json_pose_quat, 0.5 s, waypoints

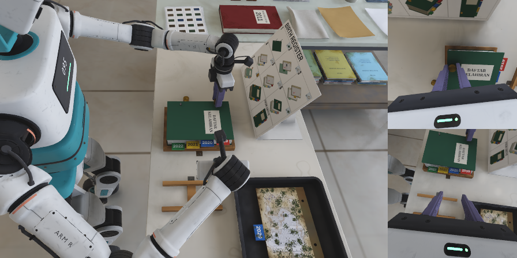R 509 -179 924, 7 50 -87, 99 -14 0, 60. L 594 124 878, 0 1 -100, 4 -100 -1, 25. Base. Camera 346 -534 1656, 14 56 -81, 98 -18 5
{"right": {"position": [0.509, -0.179, 0.924], "rotation": [0.171, -0.729, -0.634, -0.195], "gripper": 0.060}, "left": {"position": [0.594, 0.124, 0.878], "rotation": [0.003, -1.000, -0.021, 0.001], "gripper": 0.025}, "base": [0.000, 0.000, 0.000]}

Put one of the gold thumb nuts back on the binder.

{"left": {"position": [0.593, 0.126, 0.874], "rotation": [0.002, -1.000, -0.021, 0.001], "gripper": 0.020}}
